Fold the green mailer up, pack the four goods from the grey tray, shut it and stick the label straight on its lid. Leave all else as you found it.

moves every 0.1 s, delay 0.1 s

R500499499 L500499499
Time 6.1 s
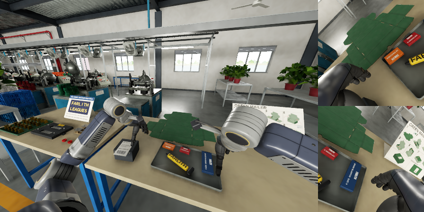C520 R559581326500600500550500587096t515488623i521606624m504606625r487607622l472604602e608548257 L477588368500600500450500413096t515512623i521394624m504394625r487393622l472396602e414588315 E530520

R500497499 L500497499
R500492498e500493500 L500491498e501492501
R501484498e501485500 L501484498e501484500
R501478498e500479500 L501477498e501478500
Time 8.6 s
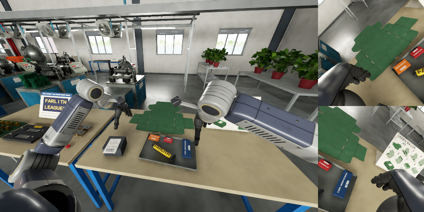C535 R531575338500600500526500597096t515488623i521606624m504606625r487607622l472604602e596542285 L441581358500600500474500403096t515512623i521394624m504394625r487393622l472396602e394581291 E515535

E441559
hold
hold
hold
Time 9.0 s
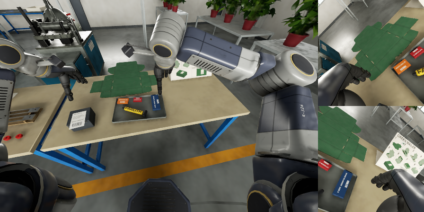C550 R502569345500600500501500600096t515488623i521606624m504606625r487607622l472604602e578537310 L410576341500600500499500400096t515512623i521394624m504394625r487393622l472396602e381576264 E500550

hold
hold
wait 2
B503502501
B509507503
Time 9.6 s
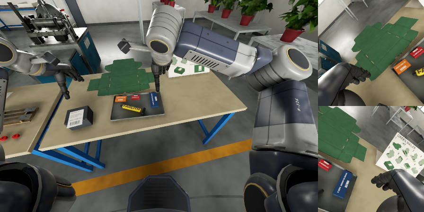C550 R501569345500600500500500600096t515488623i521606624m504606625r487607622l472604602e578537311 L409575341500600500500500400096t515512623i521394624m504394625r487393622l472396602e381576264 E500550

B517512506
B524517508
B531522510
B537526512
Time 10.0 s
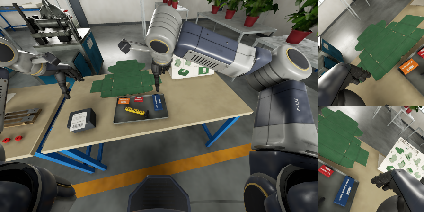C550 R501569346500600500500500600096t515488623i521606624m504606625r487607622l472604602e579537309 L409575341500600500500500400096t515512623i521394624m504394625r487393622l472396602e382576263 E500550

B542530514
R500499499 B546534516
B550537517
B553538518
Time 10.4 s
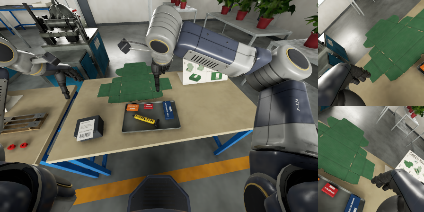C550 R501569346500600500500500600096t515488623i521606624m504606625r487607622l472604602e580537308 L409575341500600500500500400096t515512623i521394624m504394625r487393622l472396602e383576262 E500550

B555540519
B556541520
B556541519
L501499498 B555540519
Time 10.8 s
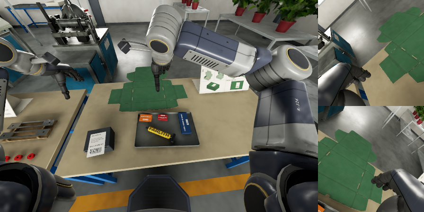C550 R501569345500600500500500600096t515488623i521606624m504606625r487607622l472604602e581537307 L409576341500600500500500400096t515512623i521394624m504394625r487393622l472396602e383576261 E500550

B554539518
B551537518
B547534516
B543531515
